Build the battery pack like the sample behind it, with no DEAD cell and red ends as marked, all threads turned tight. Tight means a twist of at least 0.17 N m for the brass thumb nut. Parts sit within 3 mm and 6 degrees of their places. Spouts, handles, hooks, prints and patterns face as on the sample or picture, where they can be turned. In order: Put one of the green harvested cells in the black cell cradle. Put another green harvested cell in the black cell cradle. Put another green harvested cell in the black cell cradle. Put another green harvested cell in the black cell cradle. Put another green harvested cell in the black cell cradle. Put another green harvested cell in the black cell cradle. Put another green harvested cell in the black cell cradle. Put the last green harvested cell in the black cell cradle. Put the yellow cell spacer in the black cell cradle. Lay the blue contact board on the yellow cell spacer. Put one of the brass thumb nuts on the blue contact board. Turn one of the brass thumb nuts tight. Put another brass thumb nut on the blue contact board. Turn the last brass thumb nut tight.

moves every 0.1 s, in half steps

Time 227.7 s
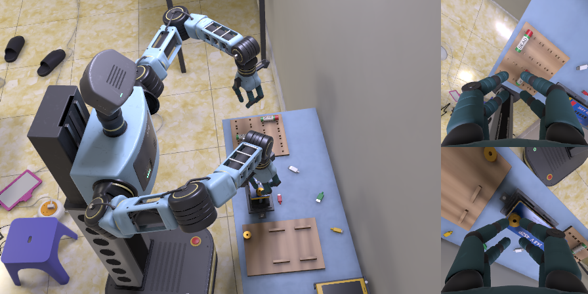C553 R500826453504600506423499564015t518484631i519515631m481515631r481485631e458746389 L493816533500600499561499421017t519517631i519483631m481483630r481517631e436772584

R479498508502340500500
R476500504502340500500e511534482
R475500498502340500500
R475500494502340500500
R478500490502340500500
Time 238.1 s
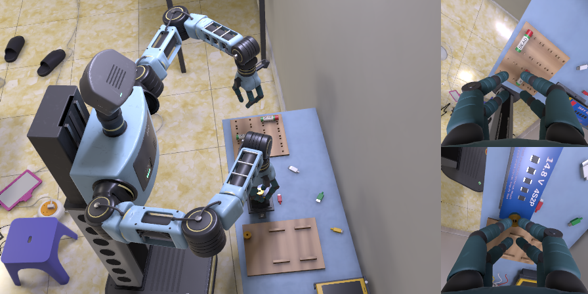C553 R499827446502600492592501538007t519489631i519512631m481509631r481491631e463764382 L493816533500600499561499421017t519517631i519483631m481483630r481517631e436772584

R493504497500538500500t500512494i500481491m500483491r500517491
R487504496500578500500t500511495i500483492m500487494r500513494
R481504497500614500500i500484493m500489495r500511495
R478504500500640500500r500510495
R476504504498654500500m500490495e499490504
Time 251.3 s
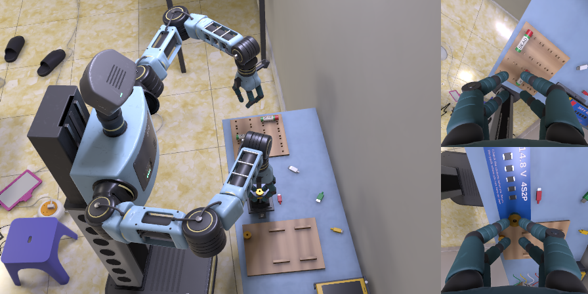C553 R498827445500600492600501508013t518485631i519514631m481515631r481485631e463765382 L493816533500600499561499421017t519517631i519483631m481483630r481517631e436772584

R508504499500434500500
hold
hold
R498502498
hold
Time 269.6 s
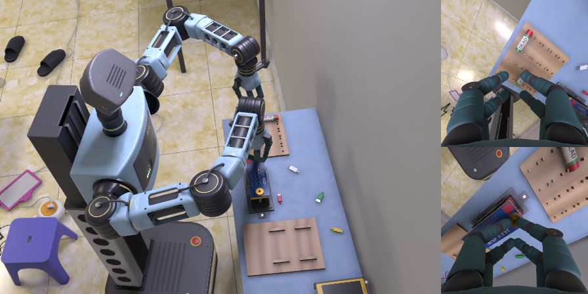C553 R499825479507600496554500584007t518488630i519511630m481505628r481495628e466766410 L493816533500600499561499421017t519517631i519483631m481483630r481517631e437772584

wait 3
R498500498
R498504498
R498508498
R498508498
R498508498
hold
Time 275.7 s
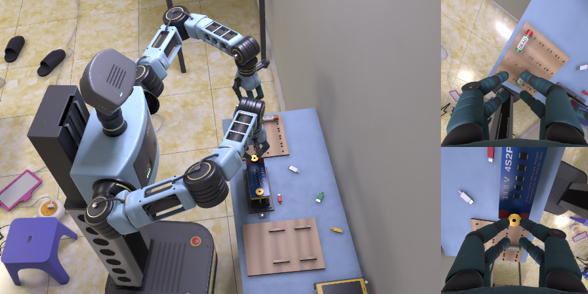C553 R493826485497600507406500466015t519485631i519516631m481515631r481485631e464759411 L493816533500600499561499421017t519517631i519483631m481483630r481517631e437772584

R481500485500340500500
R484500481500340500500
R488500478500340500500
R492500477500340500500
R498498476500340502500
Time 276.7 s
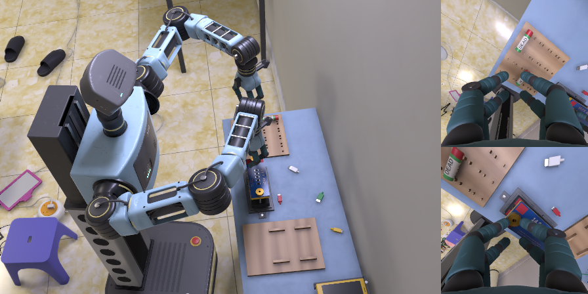C553 R492826477495600494579500439015t519485631i519516631m481515631r481485631e466765410 L493816533500600499561499421017t519517631i519483631m481483630r481517631e437772584

R519500491500340500500
R520500496500340500500
R518500499500348500500
R514502501500388500500
R508504501500434500500
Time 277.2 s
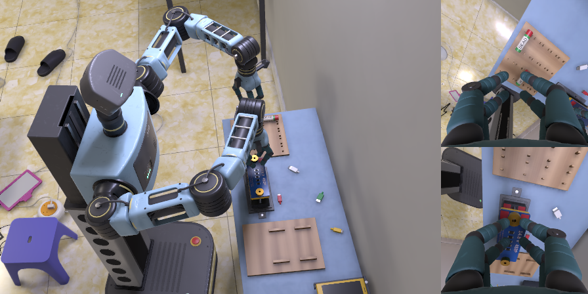C553 R496826477502600493594500534015t519485631i519516631m481515631r481485631e466766410 L493816533500600499561499421017t519517631i519483631m481483630r481517631e437772584

hold
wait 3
Rt500499500
hold
hold
R495500497500502498500t500505500i500495500m500495500r500505500
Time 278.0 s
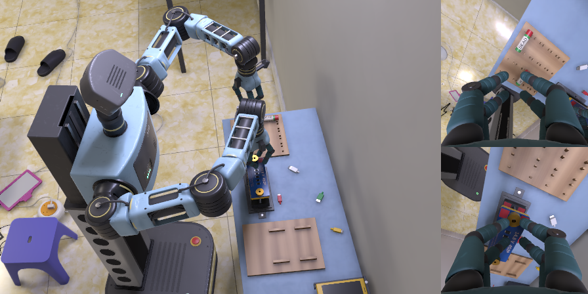C553 R497827477503600493589500546015t519485631i519516631m481515631r481485631e466767410 L493816533500600499561499421017t519517631i519483631m481483630r481517631e437772584

R495500497500504498500t500505500
Rt500505500m500495500
R498500498500508500500t500503499i500495499m500496499r500504499
R495502497500520500500t500509496i500486494m500487494r500513494
R493504497500540500500t500514493i500479489m500479489r500521489
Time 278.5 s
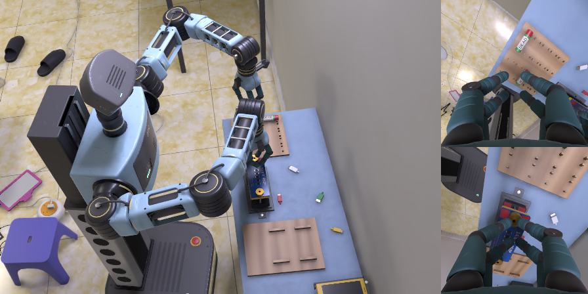C553 R496826477503600493592500540007t519489631i519512631m481506629r481494629e466767410 L493816533500600499561499421017t519517631i519483631m481483630r481517631e437772584

R487504496500576500500t500515493i500479489
R481504497500612500500m500485492r500515492
R478504500500640500500t500514494i500479490
R476504502500654500500e499492504
R477504508500660500500r500514493
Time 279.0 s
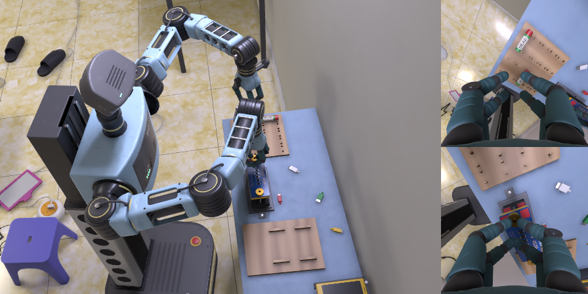C553 R494826477498600493596500474007t519489631i519512631m481505629r481494629e466766410 L493816533500600499561499421017t519517631i519483631m481483630r481517631e437772584

R480504512498660500500i500480490m500486493
R482504515500662502500
R487504519500662502500
R491504520500662502500
R496504521500662500500
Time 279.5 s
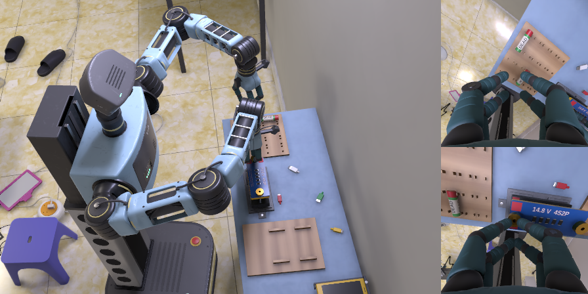C553 R490826480492600499513500401007t519489631i519512631m481505629r481494629e465764410 L493816533500600499561499421017t519517631i519483631m481483630r481517631e437772584

R500504520500660500500
R504504520500660500500
R509504517500662502500t500513494i500481491m500487493r500513493e495480507
R513504514502662502500
R516504511502662500500
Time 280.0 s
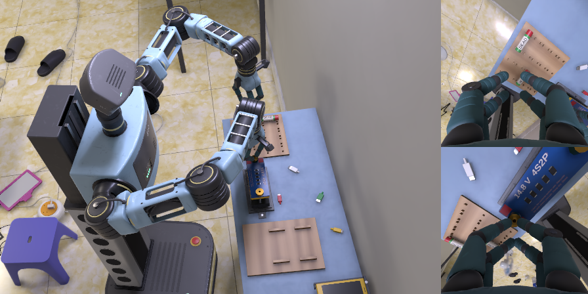C553 R492827484495600506426500432007t519489631i519512631m481505629r481494629e465761411 L493816533500600499561499421017t519517631i519483631m481483630r481517631e437772584

R518504507500662500500
R519504503500662500500
R520504498500662500500
R519504492502662500500
R518504489502660500500
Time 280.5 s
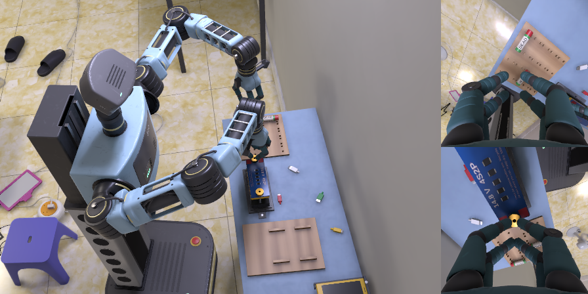C553 R497827485503600507409500542007t519489631i519511631m481505629r481494629e463756413 L493816533500600499561499421017t519517631i519483631m481483630r481517631e437772584

R515504483502660500500
R511504480500660500500
R508504478500662500500e480466524
R504504477500654498500e480468526
R501504482500614498500
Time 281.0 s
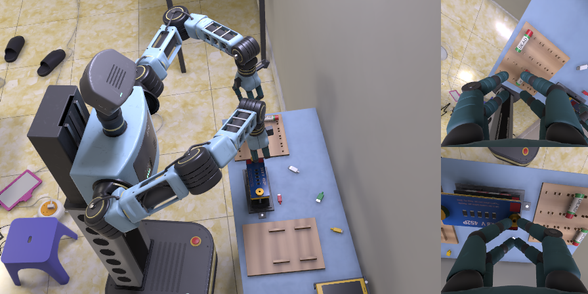C553 R499827481508600501490500600007t519489631i519511631m481505629r481494629e460750416 L493816533500600499561499421017t519517631i519483631m481483630r481517631e437772584

R498504488500568498500
hold
hold
hold
hold
R498502498
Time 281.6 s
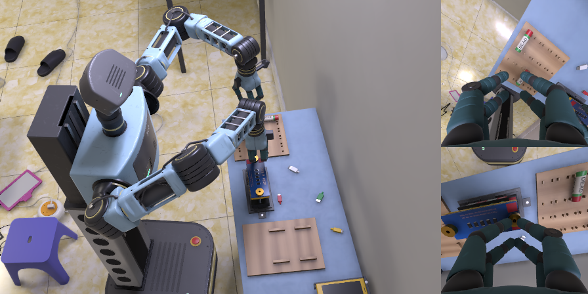C553 R499827480508600499510500599007t519489631i519512631m481505629r481494629e459748417 L493816533500600499561499421017t519517631i519483631m481483630r481517631e437772584

R498500498500494500500t500510496i500485494m500492496r500508496
R498498502500480500500t500502499i500495498m500501500r500499500
R497496505500458500500t500497500i500502500m500508502r500492502
R496496511500420500500t500496500i500503500m500509502r500492502
R493496516500384500500i500504501m500507502r500493502
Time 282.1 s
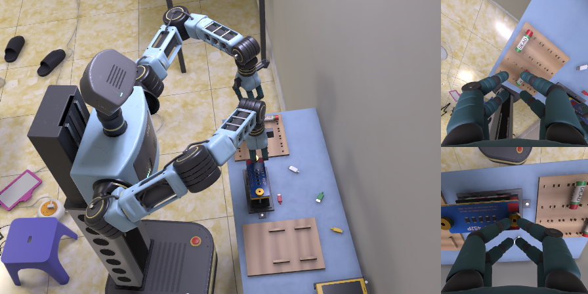C553 R499826481508600501492500600009t519487631i519512631m481511630r481489630e459749416 L493816533500600499561499421017t519517631i519483631m481483630r481517631e437772584

R489496516500358500500i500503500m500504501
R487496517500346500500i500501500
R482498513500342500500
R480498512502340500500t500501500
R477500506502338500500
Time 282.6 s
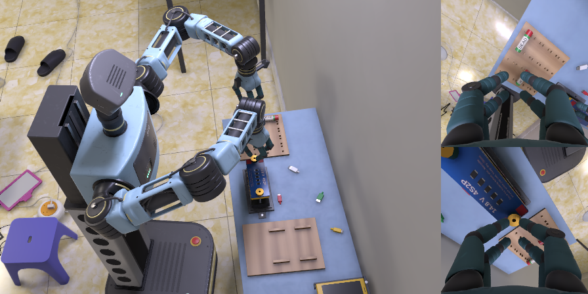C553 R497826484504600506418500557014t519485631i519515631m481514631r481486631e462755413 L493816533500600499561499421017t519517631i519483631m481483630r481517631e437772584

R476500502502338500500
R475500496500338500500
R476500492500338500500
R477500488500338500500
R481498483502338500500
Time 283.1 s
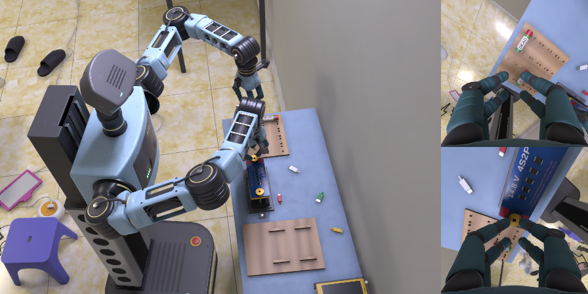C553 R492826485495600506417499445013t519486631i519515631m481514631r481486631e465761411 L493816533500600499561499421017t519517631i519483631m481483630r481517631e437772584

R484498479502338500500
R488498478500338500500
R494500477500338500500
R498500476500338500500e503512504
R502500475500338500500e502510502
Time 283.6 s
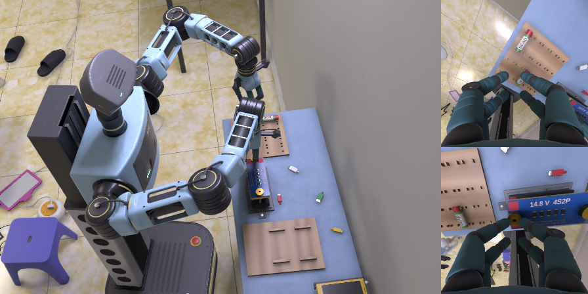C553 R491826481492600499509500400013t519486631i519515631m481514631r481486631e466764410 L493816533500600499561499421017t519517631i519483631m481483630r481517631e437772584

R506498477500338500500e502508502
R511498480500338500500e500504502
R515500483500338500500
R518500487500338500500
R521500492500338500500
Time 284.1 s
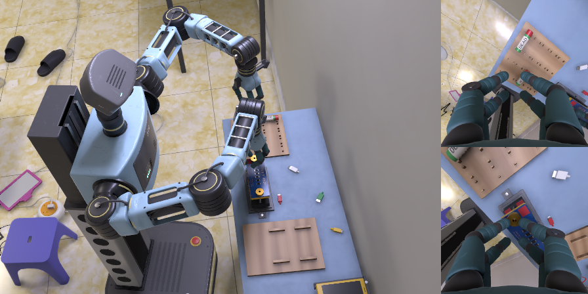C553 R493826477497600493592500461013t519486631i519515631m481514631r481486631e466765410 L493817533500600499561499421017t519517631i519483631m481483630r481517631e437772584

R520498496498338500500
R521498502498338500500
R518498507500336500500
R516500509500344500500
R512502508500386500500
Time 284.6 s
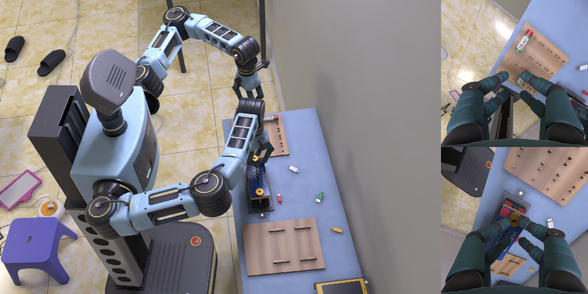C553 R497826478505600494578500563013t519486631i519515631m481514631r481486631e466767410 L493816533500600499561499421017t519517631i519483631m481483630r481517631e437772584

R505504505500432500500
R500504502
hold
hold
hold
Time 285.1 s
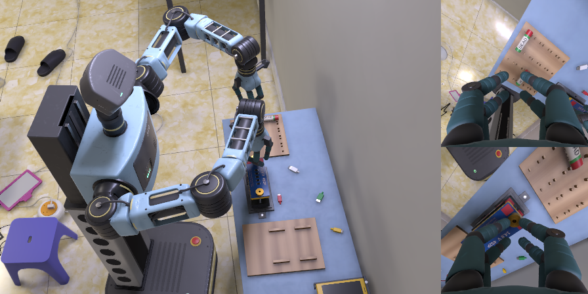C553 R498827478506600495556501583013t519485631i519515631m481514631r481486631e466768410 L493816533500600499561499421017t519517631i519483631m481483630r481517631e437772584

Rt500499500
hold
Rt500499501
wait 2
R500500498500498498500t500505500i500495500m500495500r500505500
hold
Rt500503500i500497500m500498500r500502500
R498500498500502500500t500508497i500490496m500491496r500510496
R497502496500518500500t500513494i500482492m500483492r500517492
R495504495500538500500t500514494i500481491m500482491r500518491
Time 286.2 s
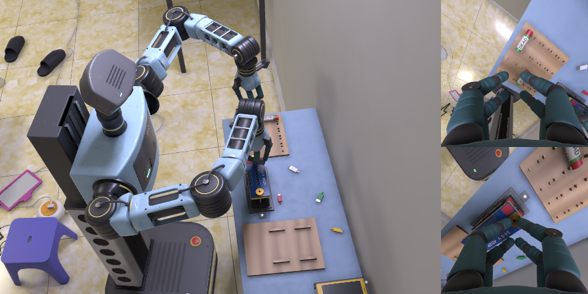C553 R498827478506600495557500582007t519489631i519512631m481506629r481494629e466768410 L493816533500600499561499421017t519517631i519483631m481483630r481517631e437772584

R490504492500578500500t500512495i500483492m500487494r500512494
R484504489500616500500i500484493m500490495r500511495
R480504489500642500500t500511496i500485494m500491496r500509496
R476504492500656498500t500510496i500486494m500492496
R475504496500662498500i500487494r500508496
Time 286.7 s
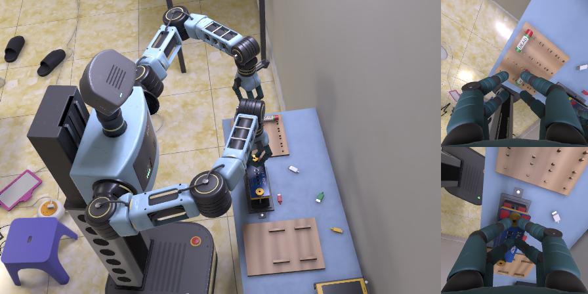C553 R496827477502600492597500526007t519489631i519512631m481506629r481494629e466767410 L493816533500600499561499421017t519517631i519483631m481483630r481517631e437772584

R474504501500664500500t500509496i500488495m500493497r500507497e498490502
R477504506500664500500m500494497e499492504
R477504510500664500500t500508497r500506497
R482504513500664500500
R485504517500664500500r500507497
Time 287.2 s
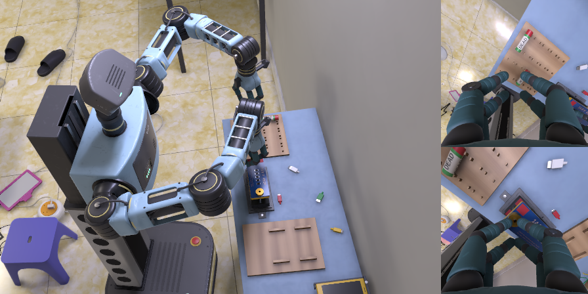C553 R491827478495600495568500427007t518489631i519512631m481506629r481494629e466766410 L493816533500600499561499421017t519517631i519483631m481483630r481517631e437772584

R489504520500664502500
R494504521500664502500
R500504520500666502500
R504504520500666500500
R508504519500666500500e495482507
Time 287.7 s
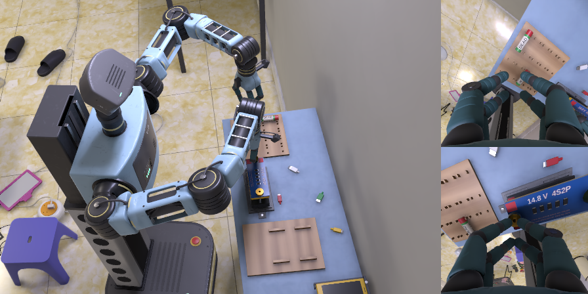C553 R491827482493600503467500406007t518489631i519512631m481506629r481494629e465764410 L493816533500600499561499421017t519517631i519483631m481483630r481517631e437772584

R513504516500664500500e494476509
R516504511500664500500
R518504509502664500500
R519504503502664500500
R520504498502664500500
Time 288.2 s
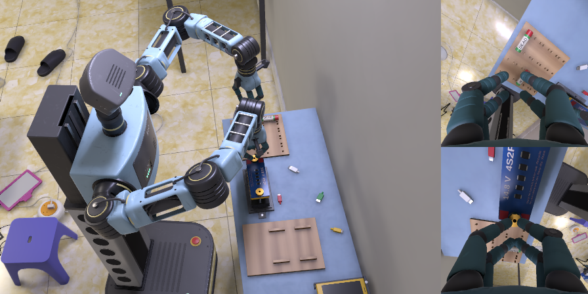C553 R494827485499600507401500485007t519489631i519512631m481506629r481494629e464759412 L493816533500600499561499421017t519517631i519483631m481483630r481517631e437772584

R519504492502664500500
R518504489500664500500
R516504485500666500500
R513504481500666500500
R508504478502664500500
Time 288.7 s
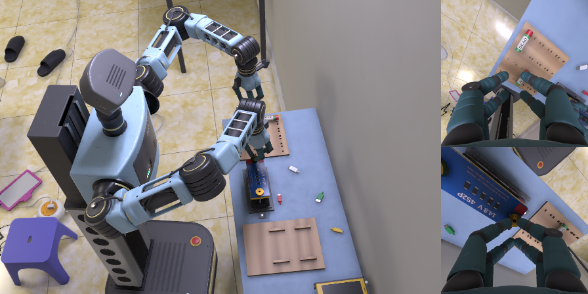C553 R498827483506600504441500581007t518489631i519512631m481506629r481494629e462753414 L493816533500600499561499421017t519517631i519483631m481483630r481517631e437772584

R504504477502656498500
R501504482500616498500
R498504488500570498500
hold
hold
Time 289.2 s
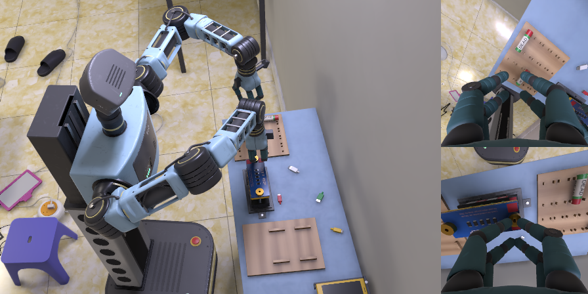C553 R499827480508600499508500600007t518489631i519512631m481506629r481494629e460749416 L493816533500600499561499421017t519517631i519483631m481483630r481517631e437772584

hold
hold
R498502498500498500500
R498500500500494500500t500505498i500492497m500497499r500503499
R498498502500480500500t500500499i500498499m500503501r500496501
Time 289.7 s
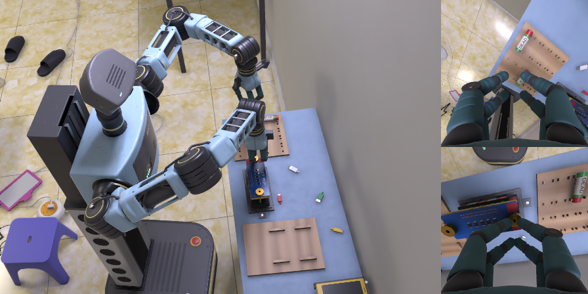C553 R499827480508600499509500600007t519489631i519512631m481506629r481494630e460749416 L493816533500600499561499421017t519517631i519483631m481483630r481517631e437772584

R497498505500458500500t500497500i500502500m500508502r500492502
R496496511500420500500t500496500i500503500r500492501
R493494516500384500500i500504500m500506501
R489496516502358500500i500502500
R487498517502346500500
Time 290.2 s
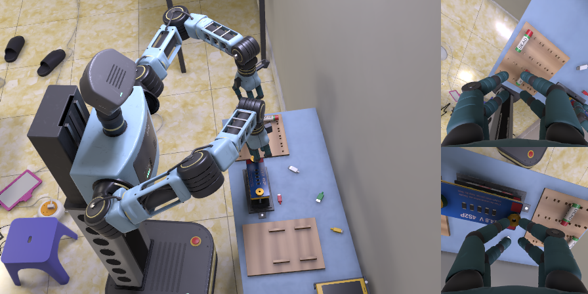C553 R499826483507600503457500590013t519485631i519515631m481514631r481486631e461752414 L493816533500600499561499421017t519517631i519483631m481483630r481517631e437772584

R482498513502340500500
R479498510500340500500
R477498506500338500500
R476500502500338500500
R477500496500338500500
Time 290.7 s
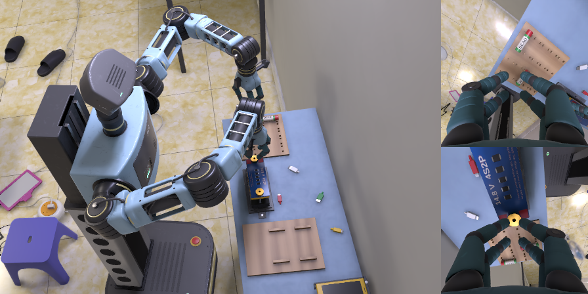C553 R495826485500600507400500505014t519485631i519515631m481514631r481485631e464759412 L493816533500600499561499421017t519517631i519483631m481483630r481517631e437772584

R476500492502338500500
R477500488502338500500e506520497
R479500484500338500500
R484500481500338500500
R488498478500338500500
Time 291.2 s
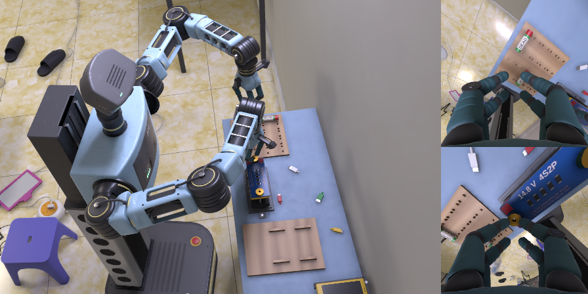C553 R491826483493600504448500414014t519485631i519515631m481514631r481485631e465763411 L493816533500600499561499421017t519517631i519483631m481483630r481517631e437772584

R493498475500338500500
R497498474500338500500
R504500475500338500500
R508498478500338502500
R513500481500338502500
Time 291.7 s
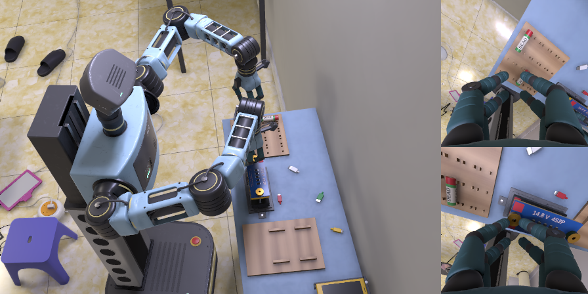C553 R491826479493600496551500414014t519485631i519515631m481514631r481485631e466766410 L493816533500600499561499421017t519517631i519483631m481483630r481517631e437772584

R515500483500338500500
R516500489500338500500
R519498492500338500500
R520498496500338500500
R521498502500338500500
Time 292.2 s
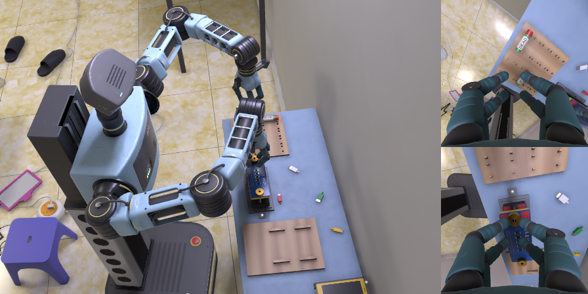C553 R495826477500600492600500505014t519485631i519515631m481514631r481485631e466767410 L493816533500600499561499421017t519517631i519483631m481483630r481517631e437772584

R520500507500338500500
R516500509500344498500
R510502508500384498500
R505504503
hold
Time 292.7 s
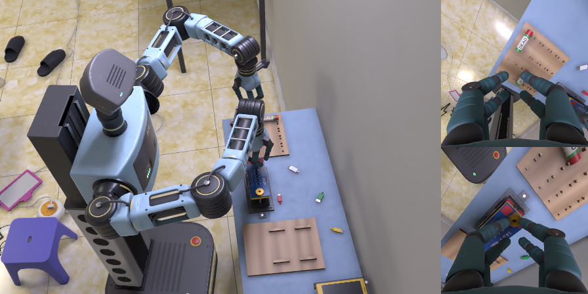C553 R498827478507600495559500581014t519485631i519515631m481514631r481485631e466768410 L493816533500600499561499421017t519517631i519483631m481483630r481517631e437772584

R500502500500490500500
hold
hold
Rt500501500
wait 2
Rt500505500i500496500m500495500r500504500
hold
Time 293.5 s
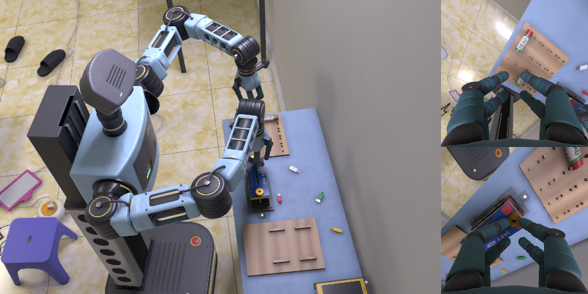C553 R499827479507600495555500583013t519486631i519514631m481514631r481486631e466769410 L493816533500600499561499421017t519517631i519483631m481483630r481517631e437772584

R496500499i500496500r500504500
R498502498500504500500t500505498i500494498m500495498r500505498
R495502497500518500500t500510496i500486494m500486494r500514494
R495504495500540500500t500514493i500479490m500481490r500519490
R488504490500578500500t500514494i500481491m500485493r500515493
